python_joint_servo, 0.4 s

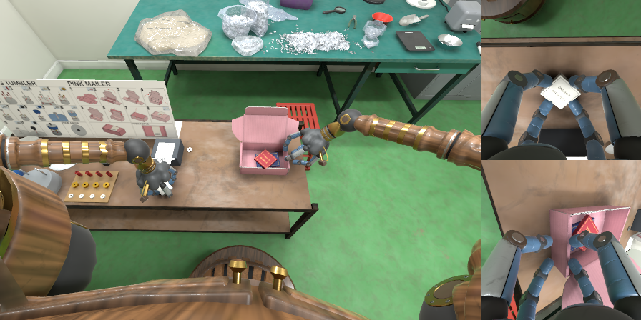R joints 51 77 -116 93 109 -47 -25, 637 -146 64, -7 56 -83, 63 67 40, 48, tips 0 -34 179, 34 0 179, 0 34 179, -33 0 179. L joints 78 84 -133 124 57 -60 19, 422 396 18, 0 0 -100, -78 62 0, 49, tips 0 34 178, 34 0 178, 0 -35 178, -35 0 178. Torso joints 267. Base. Camera 101 11 856, 52 7 -85, 14 -99 0
right.servo_j([0.895, 1.336, -2.031, 1.619, 1.910, -0.815, -0.428])
right.gripper.move(0.048)
right.move_thumb(0.000, -0.034, 0.179)
right.move_index(0.034, 0.000, 0.179)
right.move_middle(0.000, 0.034, 0.179)
right.move_ring(-0.033, 0.000, 0.179)
left.servo_j([1.359, 1.463, -2.317, 2.158, 1.000, -1.044, 0.330])
left.gripper.move(0.049)
left.move_thumb(0.000, 0.034, 0.178)
left.move_index(0.034, 0.000, 0.178)
left.move_middle(0.000, -0.035, 0.178)
left.move_ring(-0.035, 0.000, 0.178)
torso.move(0.267)
base.move(0.000, 0.000, 0.000)

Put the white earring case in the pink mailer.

right.servo_j([0.889, 1.339, -2.041, 1.618, 1.896, -0.808, -0.416])
right.gripper.move(0.046)
right.move_index(0.033, -0.006, 0.179)
right.move_middle(-0.004, 0.031, 0.179)
right.move_ring(-0.034, 0.000, 0.179)
left.servo_j([1.334, 1.517, -2.226, 2.255, 1.072, -1.118, 0.387])
left.gripper.move(0.035)
left.move_thumb(0.000, 0.025, 0.175)
left.move_index(0.023, 0.000, 0.173)
left.move_middle(-0.001, -0.022, 0.173)
left.move_ring(-0.021, 0.000, 0.173)
